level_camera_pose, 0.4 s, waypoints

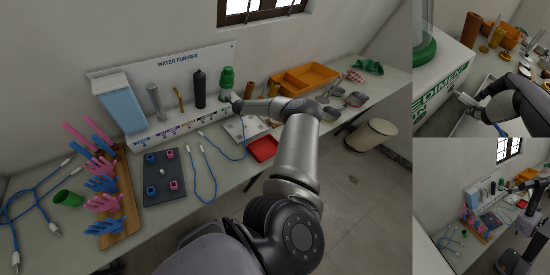R 195 580 611, -20 92 34, 86 0 51, 4, tips 14 27 105, 14 49 106, 5 38 53, -9 36 47. Base. Head -29 53. Camera 623, 0 80 60, 100 0 0
R549645403480592534586500551004t500500500i500500500m500500500r500500500 B500500500 E500500

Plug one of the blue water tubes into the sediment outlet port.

R548647404478590539587500549000t500511497i501490497r500500501 E499500
